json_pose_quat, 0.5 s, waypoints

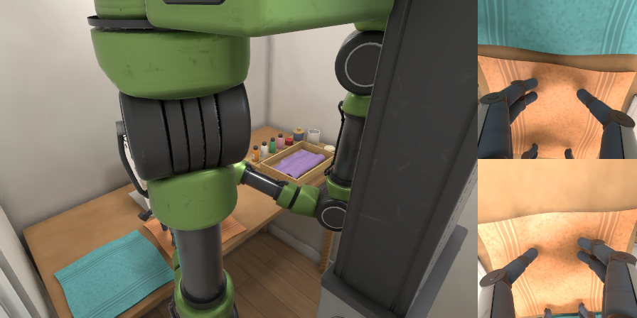R 456 -79 29, -2 0 -100, -100 6 2, 60, tips 0 -39 146, 12 38 146, -12 38 147. L 463 79 30, -1 0 -100, 100 -5 -1, 60, tips 0 39 146, 12 -38 147, -12 -38 146. Base. Camera -173 381 677, 63 -60 -50, -69 -72 -2
{"right": {"position": [0.456, -0.079, 0.029], "rotation": [0.006, 0.687, -0.727, -0.006], "gripper": 0.060, "thumb": [0.000, -0.039, 0.146], "index": [0.012, 0.038, 0.146], "middle": [-0.012, 0.038, 0.147]}, "left": {"position": [0.463, 0.079, 0.030], "rotation": [0.006, -0.724, -0.690, 0.004], "gripper": 0.060, "thumb": [0.000, 0.039, 0.146], "index": [0.012, -0.038, 0.147], "middle": [-0.012, -0.038, 0.146]}, "base": [0.000, 0.000, 0.000]}

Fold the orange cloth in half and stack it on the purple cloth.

{"right": {"position": [0.456, -0.079, 0.018], "rotation": [0.005, 0.687, -0.727, -0.006], "index": [0.012, 0.039, 0.146], "middle": [-0.012, 0.039, 0.147]}, "left": {"position": [0.462, 0.079, 0.019], "rotation": [0.006, -0.724, -0.689, 0.004], "middle": [-0.012, -0.039, 0.146]}}
